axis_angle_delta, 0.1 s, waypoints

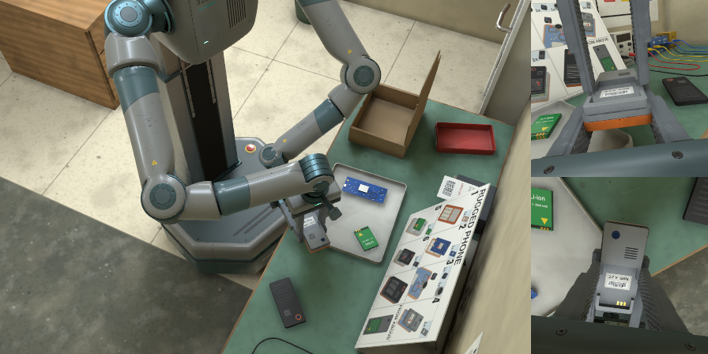R 598 -136 98, -5 2 -100, -34 -94 0, 52. L 605 -138 64, 94 -34 -6, -34 -94 0, 57. Camera 1106 -685 1428, -44 35 -83, 67 74 -4

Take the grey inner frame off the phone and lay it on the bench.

right position: 0.0 0.0 0.2; rotation: 0.76 0.63 -0.17 0.3; gripper: 4.2
left position: 0.0 0.0 0.1; rotation: -0.02 0.13 0.99 0.1; gripper: 4.7
